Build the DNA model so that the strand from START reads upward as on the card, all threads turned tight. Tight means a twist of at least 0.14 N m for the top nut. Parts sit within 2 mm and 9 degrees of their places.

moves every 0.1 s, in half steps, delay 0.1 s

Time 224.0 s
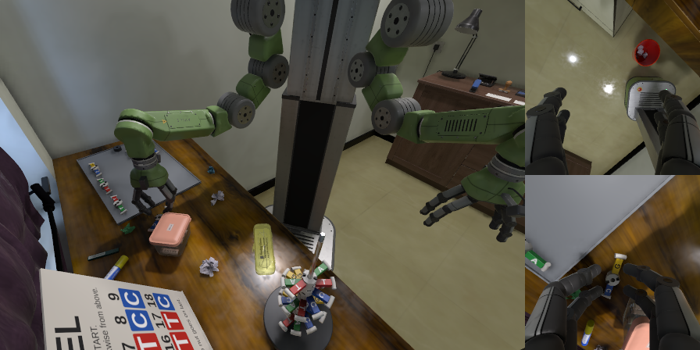C539 R423637374501600492600500509030t518477646i518523647m482524647r482477647e479583431 L617608338500600500404500528126t518574647i518426647m482426647r482574647e595574406

R505498503503534499500
R502498504501520498500
R501500503501508498500
hold
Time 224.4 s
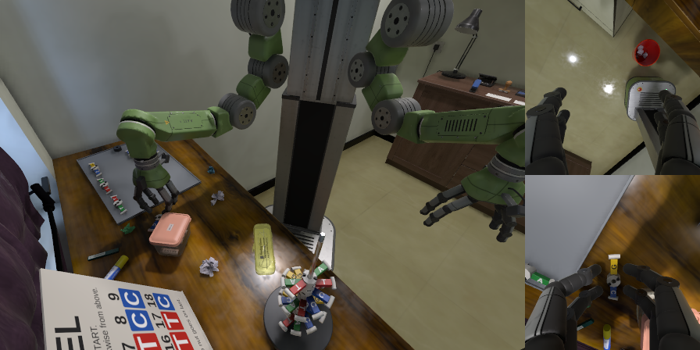C539 R424636374499600494598500481030t518477646i518523647m482524647r482477647e480584431 L617608338500600500404500528126t518574647i518426647m482426647r482574647e595574406

R502498501500500500500
R502498501
hold
R503498502500504500500
R504500500500506500500
R504506500500504500500
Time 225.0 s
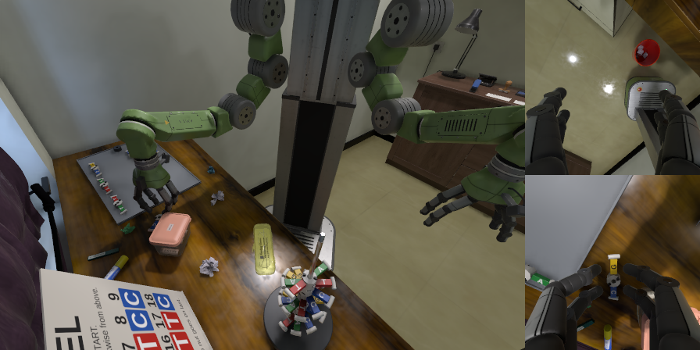C539 R424636374499600495598500480030t518477646i518523647m482524647r482477647e480584431 L617608338500600500404500528126t518574647i518426647m482426647r482574647e595574406

R502514501500502500500
R501522503
R499528502
R501526503
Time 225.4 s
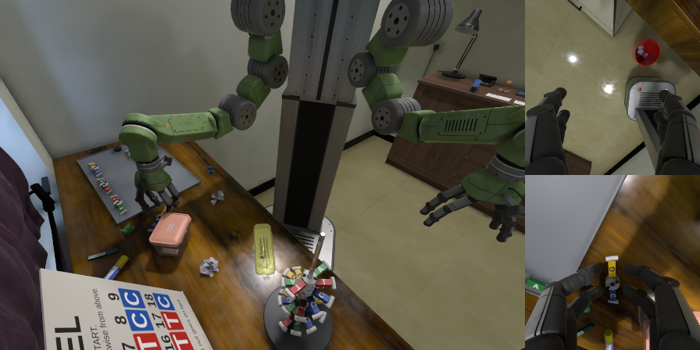C539 R425639374499600495597500478030t518477646i518523647m482524647r482477647e480585431 L617608338500600500404500528126t518574647i518426647m482426647r482574647e595574406

R502518501
R502508501
hold
hold
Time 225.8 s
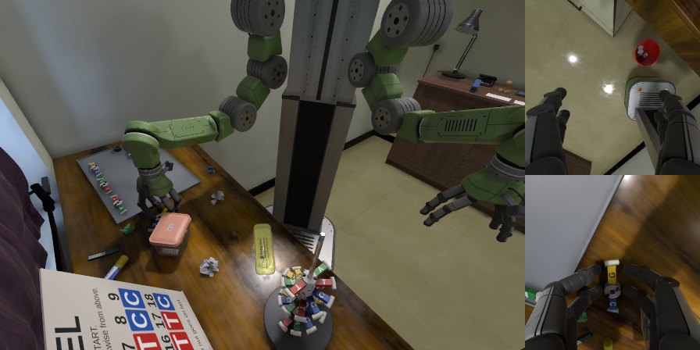C539 R425643374499600495597500478030t518477646i518523646m482524647r482477647e481586431 L617608338500600500404500528126t518574647i518426647m482426647r482574647e595574406

R499500502t500504501i500496501m500494500r500505500
Ri500496501
R498502503t500505500i500495500m500494500r500506500
Rt500506500i500494500m500494500r500506500
Rt500506499i500493499m500499499r500501499
